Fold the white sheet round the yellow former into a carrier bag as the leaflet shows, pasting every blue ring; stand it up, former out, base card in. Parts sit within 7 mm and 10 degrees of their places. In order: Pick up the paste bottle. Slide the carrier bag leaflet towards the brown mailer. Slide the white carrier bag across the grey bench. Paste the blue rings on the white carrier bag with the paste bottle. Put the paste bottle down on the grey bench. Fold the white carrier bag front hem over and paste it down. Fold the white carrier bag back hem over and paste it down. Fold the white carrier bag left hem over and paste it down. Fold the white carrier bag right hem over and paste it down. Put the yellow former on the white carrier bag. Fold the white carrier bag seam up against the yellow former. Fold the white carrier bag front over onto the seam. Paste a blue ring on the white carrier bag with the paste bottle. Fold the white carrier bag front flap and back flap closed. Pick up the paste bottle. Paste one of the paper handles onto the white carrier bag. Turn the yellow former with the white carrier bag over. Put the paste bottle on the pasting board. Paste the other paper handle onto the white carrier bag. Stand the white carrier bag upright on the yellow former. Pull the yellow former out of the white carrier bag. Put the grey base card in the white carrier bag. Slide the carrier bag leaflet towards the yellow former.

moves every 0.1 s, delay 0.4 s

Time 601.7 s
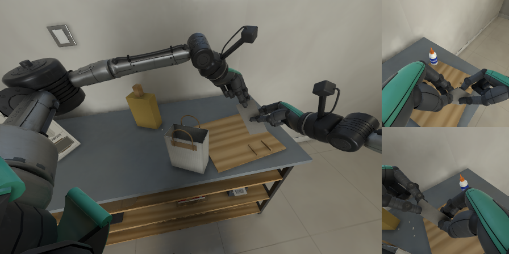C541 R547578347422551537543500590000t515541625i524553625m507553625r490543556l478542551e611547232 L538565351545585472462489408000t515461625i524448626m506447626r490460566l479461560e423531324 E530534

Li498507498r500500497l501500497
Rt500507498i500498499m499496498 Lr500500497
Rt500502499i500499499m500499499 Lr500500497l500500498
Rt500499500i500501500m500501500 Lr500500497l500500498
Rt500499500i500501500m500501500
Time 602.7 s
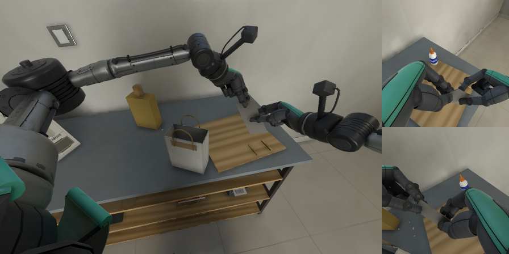C541 R547578347422551537543500590001t515539625i524555625m506554625r490543556l478542551e611547232 L538565351545585472462489408000t515460624i524449626m506446625r490460559l479461554e423531324 E530534

Ri500510500r500499504l501499505
Rt500493500l500500503 Lt502489497i499503499r499499499l500499499
Rr500498503l500500502
R501499499r500498503l500500502
R508494496r500499503
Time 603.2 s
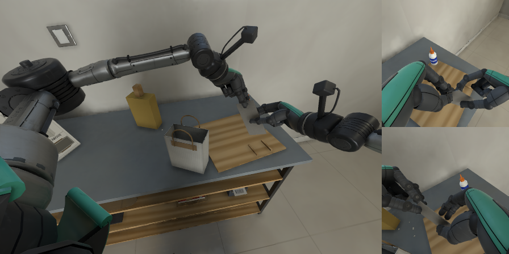C541 R547578347422551537543500590027t515526624i524568625m506568625r490541560l479539554e611547232 L538565351545585472462489408000t514460625i524451625m506446625r490459557l478459552e423531324 E530534

R516489492l501500502
R521486490r500501501
R520488490r500501501e507485486
R511492494r500501501l500500501e504490492
R503497498500500500500e501496498
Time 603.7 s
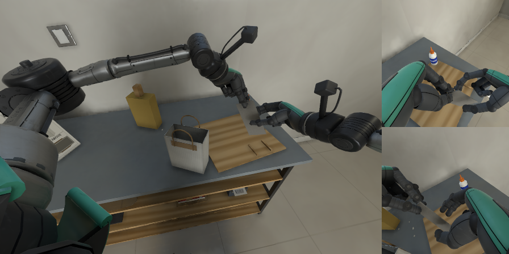C541 R551575346422550537543500590034t515522624i524571625m506571625r490539564l478539558e613545229 L538565351545585472462489408000t514460625i524450626m506446625r490458556l478458551e423531324 E530534

R500499500
hold
R501499499501499499500 Lt503489496r500499500
R505497498503494496500
R509493497506489492500 L499499499500501500500
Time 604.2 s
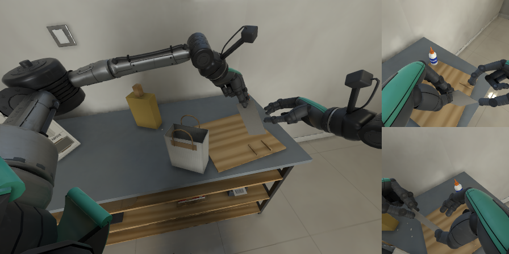C541 R556572343422550537543500590034t515522624i524571625m506571625r490540566l479539560e615541225 L538565351545585472462489408000t514460625i524450626m506446625r490458556l478458551e423530324 E530534

R508492497508487491500 L493495496503507500500
R503494497508486491500 L487490492507513499500
R495497499508485490500 L483487491508516499500
R487498501509485490500 L482487490508517500500
R484501502508485490500 L482488490508517500500
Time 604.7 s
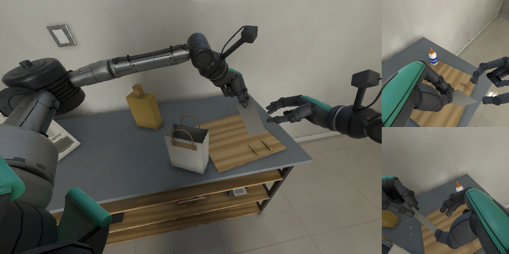C541 R559570342423554532533492594034t515522624i524571625m506571625r490540566l479539560e615541224 L537565351544585471460490409000t515460625i524450626m506446625r490457556l478458551e421531323 E530534

R483502503508486490500 L483488490508517499500
R483502503508486490500 L483488491508517499500
R482502503508485491500 L483488491508517500500e486499491
R482502503508485491500 L483488490508516500500e488496491
R482503503508486490500 L483488490508516500500
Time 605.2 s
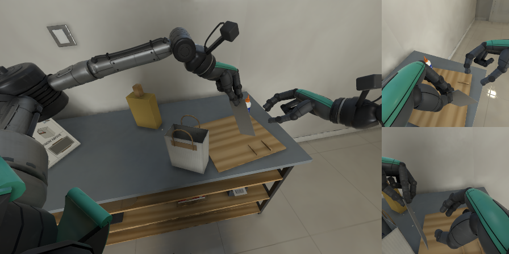C541 R554570342426565520504475597034t515522624i524571625m506571625r490540566l479539560e612550229 L528559346537589473435503424000t515460625i524450626m506446625r490457556l478458551e412532318 E530534

R482502503508486490500 L483487490508517499500
R482503503508486491500 L483488490508517499500
R482502503508486491500 L482489492508517500500
R482502502508486490500 L482491493508517500500
R482502502508486490500 L482495497508517500500
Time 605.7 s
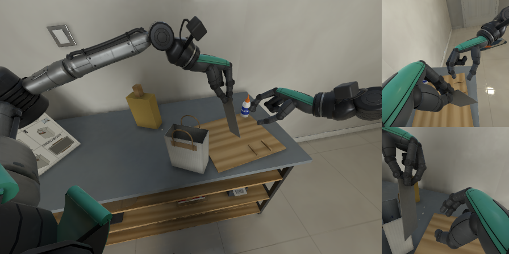C541 R545572343435575511474464589034t515522624i524571625m506571625r490540566l479539560e606554238 L519553341530593477416514448000t515460625i524450626m506446625r490457556l478458551e405531313 E530534

R482502502508486490500 L481499499508517500500
R482502503507486490500 L480502503508517500500
R483502503507487491500 L479504505508516499500
R489502501505492495500 L479506506508516499500
R496500500502497498500 L480506506508516500500
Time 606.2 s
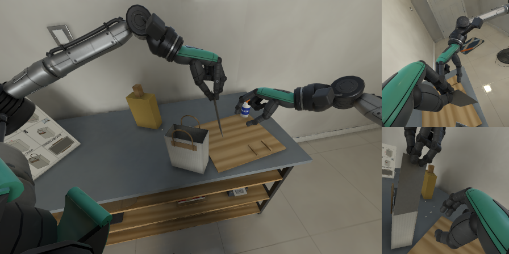C541 R535574345448585507442459571034t515522624i524571625m506571625r490540566l479539560e599555247 L508549338524596484404521482000t515460625i524450626m506446625r490457556l478458551e400532310 E530534

L488503503505510500500
hold
L500500500
hold
hold
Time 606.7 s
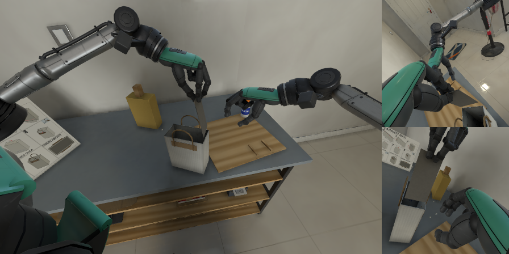C541 R531575346455589506430461560034t515522624i524571625m506571625r490540566l479539560e595554252 L499552341522597491403522510000t515460625i524450626m506446625r490457556l478458551e398534307 E530534

hold
L500510499501502501500
L500521498501503501500
L501527498501502501500
L500528498501502501500
L500530499t504488496
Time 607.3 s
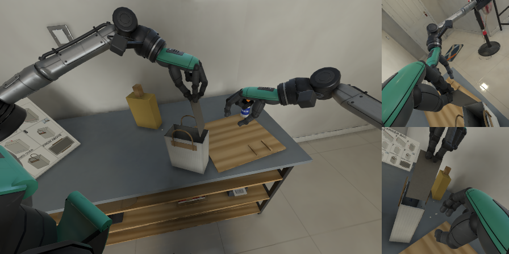C541 R531575346455589506430461560034t515522624i524571625m506571625r490540566l479539560e595554252 L498555341521597492403522513000t515460625i524450626m506446625r490457556l478458551e398534307 E530534

L501531499500500500500
L501531499
L501530499
L502525499
L503521499
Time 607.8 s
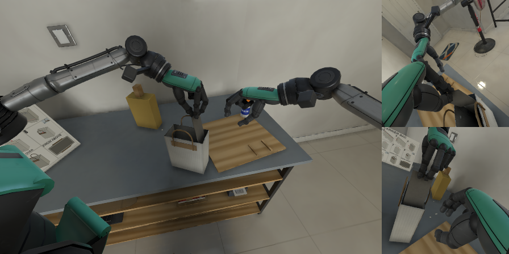C541 R531575346455589506430461560034t515522624i524571625m506571625r490540566l479539560e595554252 L499571341520598492403521515000t515460625i524450626m506446625r490457556l478458551e396537306 E530534

L503519498
L503517498
L503511499
L503505499
L502501499
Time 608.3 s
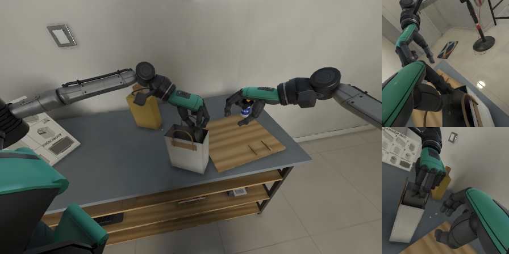C541 R531575346455589506430461560034t515522624i524571625m506571625r490540566l479539560e595554252 L500582340520598492403521514000t515460625i524450626m506446625r490457556l478458551e397539306 E530534

hold
hold
hold
L501500499
hold
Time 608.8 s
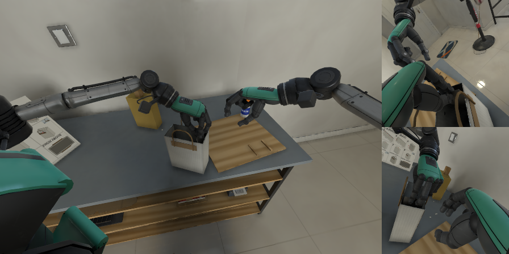C541 R531575346455589506430461560034t515522624i524571625m506571625r490540566l479539560e595554252 L501585340520598492403521514000t515460625i524450626m506446625r490457556l478458551e397539307 E530534

hold
Lt502491497i499503499
Lt501497500i500501500m500501500
Lt500501500i500499500m500499500
Lt500501500i500499500m500498500
Lt500502499i500498500
Lt500502500m500497500
Lt500505500i499493500m500494500r500501501l500501501
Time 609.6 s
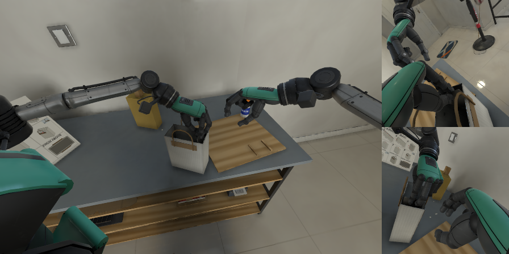C541 R531575346455589506430461560034t515522624i524571625m506571625r490540566l479539560e595554252 L501585340520598492403521514000t515461625i524449626m506445625r490457556l478458551e397539307 E530534

L500500500t500506500i499490500m500493500r500500503l500500503
Lm500496501r500501504l500501504
Lm501499501r500503504l501503504
Lm501501500r500502504l501502505
Lr500502504
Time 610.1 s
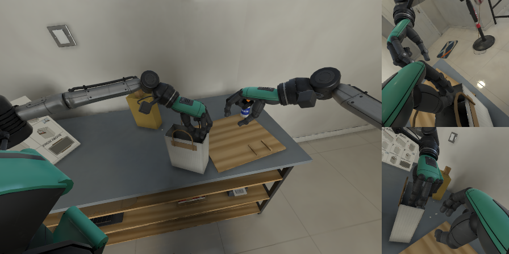C541 R531575346455589506430461560034t515522624i524571625m506571625r490540566l479539560e595554252 L501585340520598492403521514009t515465625i524444626m506440625r490458557l478459552e397539307 E530534

Lr500500502
Lr500500502l501500502
hold
Lr500500502l500500501
hold
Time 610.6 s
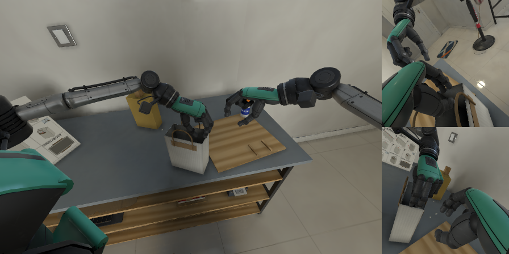C541 R531575346455589506430461560034t515522624i524571625m506571625r490540566l479539560e595554252 L501586340520598492403521514016t515469625i523437626m507438625r490461564l478461558e397539307 E530534

hold
L500485500
L500470500
L499465501500500501500
L498468504500500503500e504491505
L494474511501499508500
L489480518501498512500
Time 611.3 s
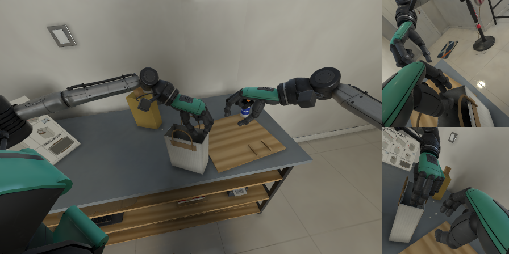C541 R531575346455589506430461560034t515522624i524571625m506571625r490540566l479539560e595554252 L501579340520598492403521514016t515469625i523437626m507438625r490460566l478461560e397539307 E530534

L484487524501497517500
L481492529502496520500
L479495532503496522500
L478496534503496523500
L478497534503496524500
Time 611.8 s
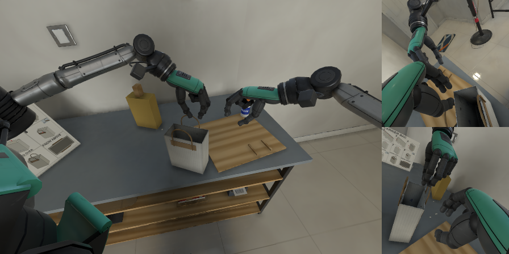C541 R531575346455589506430461560034t515522624i524571625m506571625r490540566l479539560e595554252 L496567347503600494401504512016t515469625i523437626m507438625r490460566l478461560e402534311 E530534

L480497531503497522500
L487498519502498514500
L495499507501499506500
hold
hold
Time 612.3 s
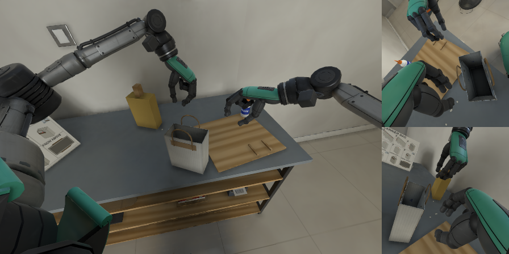C541 R530575346455589506430461560034t515522624i524571625m506571625r490540566l479539560e595554252 L482565365462593497407462504016t515469625i523437626m507438625r490460566l478461560e414530319 E530534

hold
Lt500505501i501494501m500497501r500500501
Lt500518502i500480502m500486502r500501514l501501504
Lt500532501i499466501m499476503r498489539l501500525
Lt500536498i497466497m498465500r497453552l497476545
Lt500526496i498479496m498475499r497436537l492441538
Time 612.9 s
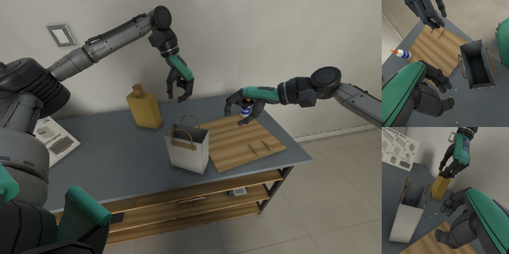C541 R530575346455589506430461560034t515522624i524571625m506571625r490540566l479539560e595554252 L482565366460592497408460503017t515469625i523437626m507438625r490460566l478461560e416529320 E530534

Lm498482497r500454514l493439514
Lr501475499l497465496
Lr500490498l500487494
R504500497500501500500e505497496 L499499501500499500500t500493502i499503501m500502500r500500499l500504502
R522503486499507499500e521497478 L492496507500490501500t500487502i499508501m500508500r500510500l500510504
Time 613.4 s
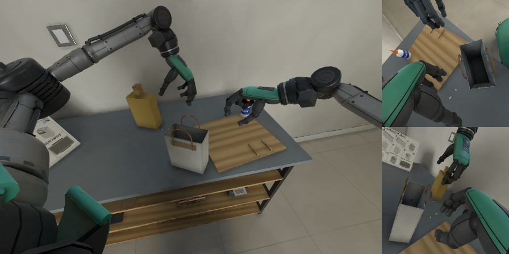C541 R530575346455589506430461560034t515522624i524571625m506571625r490540566l479539560e595554252 L482565366460592497408460503096t515510624i522396625m505400627r487408623l473420610e416530320 E530534

R542505475498514499500e535498458 L484493513500479501500t500485501i500512501m500511500r500512500l500510504
R552506468498518499500e538497447 L481492515500474501500t500490500i500511500m500511500r500512500l500510502
R553506467498518499500e533495445 L480492516500473501500t500492500i500510500m500512500r500512500l500511500
R552506468498517499500e527493445 L479492517500473501500t500489500i500510500m500512500r500512500l500504500
R552506469498517499500e521492446 L479493517500474501500t500490500i500510500m500512500r500511500l500503500e495495497
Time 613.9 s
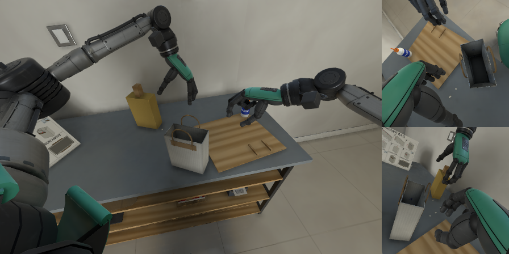C541 R540576340457590510437462568034t515522624i524571625m506571625r490540566l479539560e603553242 L479564369460591491409459489082t515500625i521404626m504402626r488405622l473410609e415529320 E530534

R552506469497517499500e515490447 L479493516500474501500t500492500i500510500m500506500r500505500l500502500
R552506469497517499500e510490449 L479491516500474501500t500498500i500504500m500505500r500503500
R552506469498517499500e506489450 L479492516500474501500t500498500i500503500m500504500
R552507469498517498500 L479493516500474501500t500498499i500503499m500502499
R552506469498517498500 L479492516500474501500t501493499i500506499m500502499r500501500
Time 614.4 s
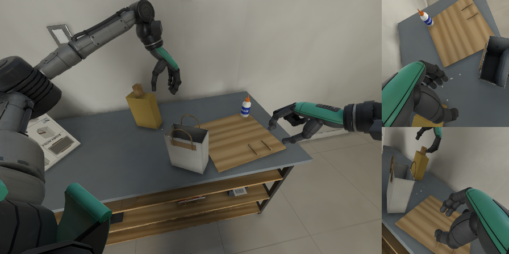C541 R565579325462591520459465584034t515522624i524571625m506571625r490540566l479539560e617549213 L469560376467591474423458452053t515486625i521419626m504419626r488421622l473419609e412527318 E530534

R552506469497517499500 L479492516500474502500t500499500i500501500m500501500
R552506470497518499500 L479492515500474502500t500501500i500498500
R552506470498518498500 L479492515500474501500
R552507469498517498500 L479493515500474501500
R552506469498517499500 L479493515499474501500
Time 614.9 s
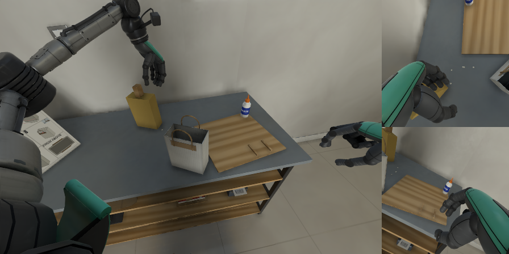C541 R593583309472592527487468594034t515522624i524571625m506571625r490540566l479539560e617544188 L459556385482590460455457422041t515481624i521426625m504423625r488423622l473421609e412526318 E530534

R553506470498518499500 L479492515499474502500
R552506470497518499500 L479492515500474502500
R552506470497518499500 L479492514500474502500
R552506470498517498500 L478492514500474501500
R553506470498517498500 L479492514500474501500
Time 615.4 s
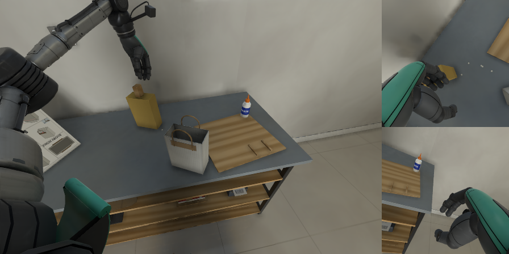C541 R621586292483593531518472594034t515522624i524571625m506571625r490540566l479539560e613538171 L448552393502589455498455411044t515483624i521424625m504424625r488423622l473421609e415524319 E530534

R549506471498517499500e496498491 L481493513500475502500
R531504482499511499500e497501495 L488496509500484502500
Le505496500
hold
hold
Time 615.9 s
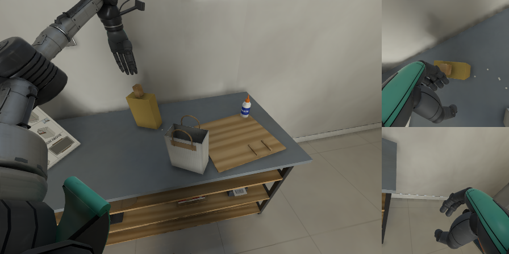C541 R650589276495595531547475585034t515522624i524571625m506571625r490540566l479539560e609535164 L437548401521589460540454421044t515483624i521424625m504424625r488423622l473421609e422520322 E530534

hold
R500500500
B500502503
B499510513
B499520526
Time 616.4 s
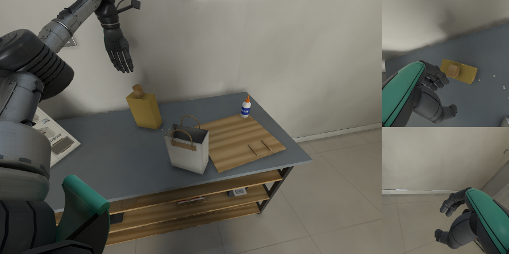C541 R655590273498595531552475582034t515522624i524571625m506571625r490540566l479539560e609535163 L436548402524589462548455425044t515483624i521424625m504424625r488423622l473421609e424519322 E530534

L495502501500500499500 B498530540
B496539552
B495547562
L497500500 B495553569
B494556574
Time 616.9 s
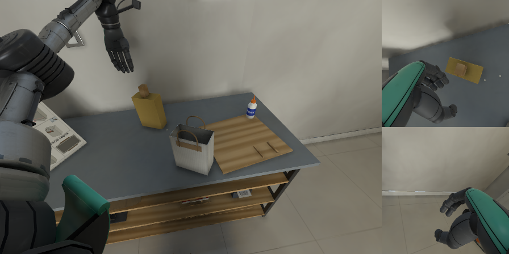C541 R654591273498595531552475581034t515522624i524571625m506571625r490540566l479539560e607535167 L436547403523590462548456425044t515483624i521424625m504424625r488423622l473421609e419519322 E530534

B493557576
B493556575
B494554571
B495549564
B496541555
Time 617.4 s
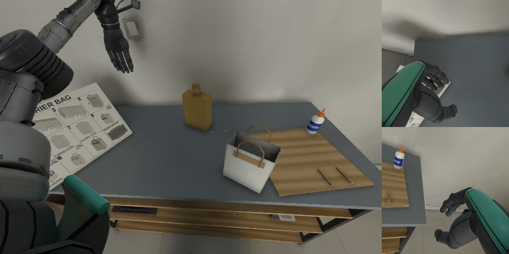C541 R655590273498595531552475582034t515522624i524571625m506571625r490540566l479539560e609535163 L436548402524589462548455425044t515483624i521424625m504424625r488423622l473421609e423519321 E530534

B497532543
B498523530
B499512516
hold
hold
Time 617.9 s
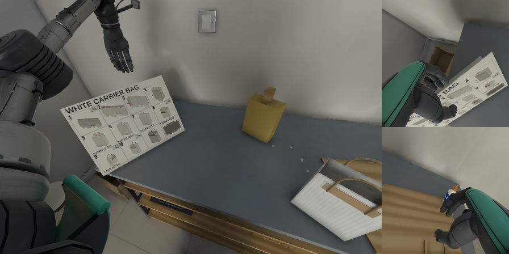C541 R655590273498595530552475582034t515522624i524571625m506571625r490540566l479539560e609535165 L436548402525589462548454425044t515483624i521424625m504424625r488423622l473421609e422519321 E530534

hold
hold
hold
hold
hold
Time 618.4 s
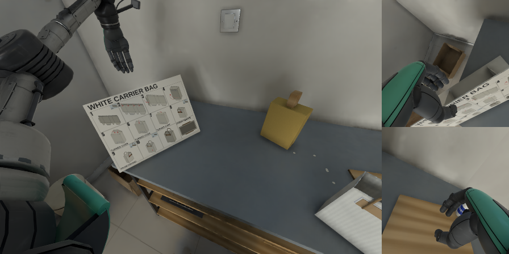C541 R655590273498595531552475582034t515522624i524571625m506571625r490540566l479539560e608535164 L436547402524589462548455425044t515483624i521424625m504424625r488423622l473421609e423519322 E530534

hold
hold
hold
L497515499
L496527498500499499500
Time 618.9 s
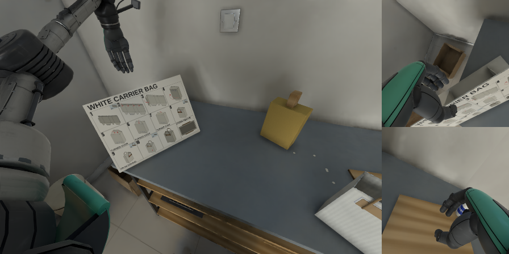C541 R655590273498595531552475582034t515522624i524571625m506571625r490540566l479539560e609535163 L436547402524589462548455425044t515483624i521424625m504424625r488423622l473421609e424519322 E530534

L496522498
hold
hold
hold
hold
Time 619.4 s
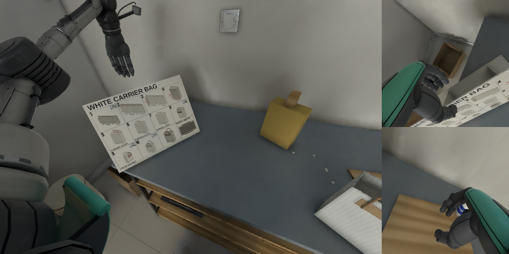C541 R655590273498595531552475582034t515522624i524571625m506571625r490540566l479539560e609535163 L435554402525589462548455425044t515483624i521424625m504424625r488423622l473421609e419523321 E530534

L500500500
L499500500
hold
hold
L500499500
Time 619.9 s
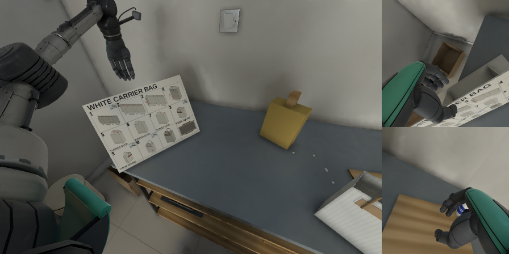C541 R655590273498595531552475582034t515522624i524571625m506571625r490540566l479539560e609535163 L435555402525589462548455425044t515483624i521424625m504424625r488423622l473421609e418524321 E530534

hold
L501502499t500497500i500502500m500503500r500503500l500502500
L506517491500501501500t500492500i500508500m500508500r500509500l500508500
L511532484t500498500i500502500m500501500r500506500l500506500
L510533483t500493499i500503500m500501500r500505500l500505500
L507523488t500499500m500503500l500501500
L504512494t500497500i500504500m500505500r500504500l500504500
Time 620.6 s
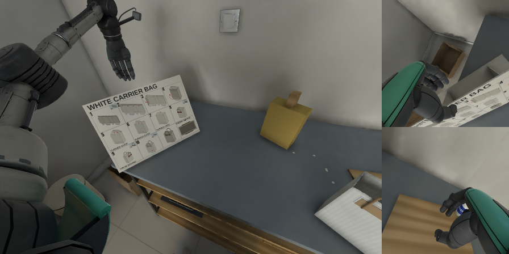C541 R655590273498595531552475582034t515522624i524571625m506571625r490540566l479539560e609535163 L436560400524589462548455425035t515478624i521428625m504429625r488429622l472426609e416525320 E530534

L502504498t500497500i500504500m500505500
Lt500496500i500504500m500503500
Lt500498500i500501500m500501500r500503500l500504500
Lt501491498i500504499m500503499r500504500l500505500
Lt500497500i500504500m500505500r500505500
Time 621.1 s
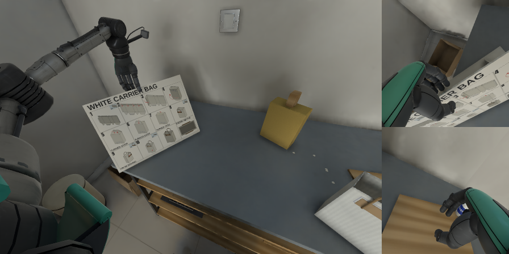C541 R655590273498595531552475582034t515522624i524571625m506571625r490540566l479539560e609535163 L439569395524589462548455425028t515475624i521431625m504432625r488434622l472431609e409530316 E530534

Lt500498501r500505500l500506500
Lt499500501i500503501m500504500r500505500l500506500
Lt499497500i500504500m500505500r500505500l500506500
Lt500495500i500505500m500505500r500506500l500506500
Li500505500m500505500r500506500l500505500
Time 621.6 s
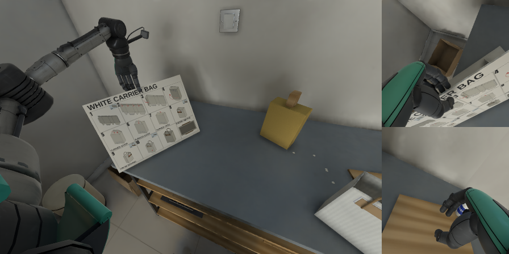C541 R655590273498595531552475582034t515522624i524571625m506571625r490540566l479539560e609535163 L439569395524589462548455425017t515469624i521437625m504438625r488440622l472439609e409530316 E530534

Lt500496500i500505500m500505500r500501499
Lt500495500i500505500m500505500r500499499
Li500505500m500504500
Li500505500m500500499
Lt501492497i500504498m500503498l501503500
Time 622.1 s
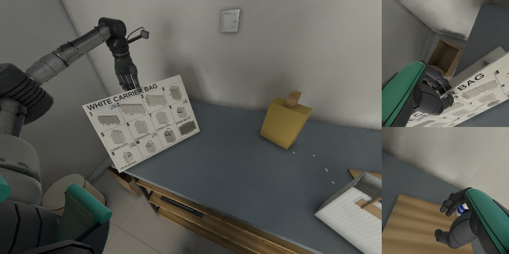C541 R655590273498595531552475582034t515522624i524571625m506571625r490540566l479539560e609535163 L439569395524589462548455425005t515464624i521443626m504445625r487446622l472446609e409530316 E530534

Lt502484494i499507496m500505497r500501500
Lt502479491i499510495m501507497r500502499
Ll501502499
Li500511496m501508497l501503499
Ll500502499
